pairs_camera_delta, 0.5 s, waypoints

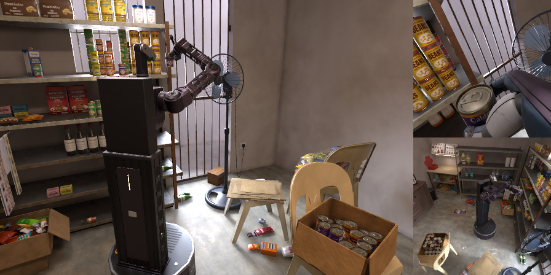R -252 -537 1618, -79 33 52, 45 -27 85, 46, tips 12 14 104, 19 72 107, 4 71 105, -8 36 47, -18 35 43. Base. Camera 1348, -1 -95 -30

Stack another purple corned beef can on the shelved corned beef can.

position x=+2 y=+0 z=-1 rotation rx=+0.1 ry=+0.0 rz=+0.1 grip=-15 thumb thumb_x=+0 thumb_y=+26 thumb_z=-7 index index_x=-1 index_y=-3 index_z=+0 middle middle_x=+1 middle_y=-22 middle_z=-6 ring ring_x=+0 ring_y=-1 ring_z=+1 little little_x=+0 little_y=+0 little_z=+0 | base forward=+24 left=+117 turn_left=+5.6
